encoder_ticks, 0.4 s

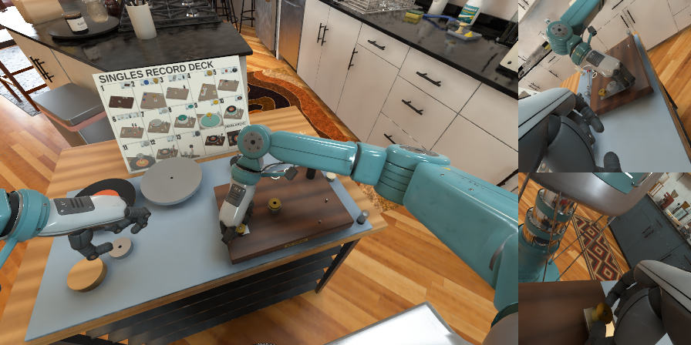R joints 65 26 -72 88 97 -81 -75, 402 -57 62, 0 0 -100, -64 76 0, 12, tips 18 27 107, 18 65 108, 7 43 74. L joints 51 55 -45 131 75 -72 -2, 387 152 173, 1 0 -100, -42 91 0, 19, tips 17 -23 106, 17 -70 108, 6 -44 74. Torso joints 308. Base. Head -18 49. Camera 143 -24 561, 63 -20 -75, -30 -95 0
2787,2343,1230,3053,3151,1124,1194,12,18,27,107,18,65,108,7,43,74,2631,2674,1538,3538,2902,1225,2023,19,17,-23,106,17,-70,108,6,-44,74,308,0,0,2048,1846,2601

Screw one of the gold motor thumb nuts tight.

2714,2462,1257,3255,2944,1338,1673,0,18,33,104,19,60,105,7,43,69,2631,2675,1539,3538,2902,1226,2022,19,17,-23,106,17,-71,108,6,-44,74,308,0,0,2048,1846,2601
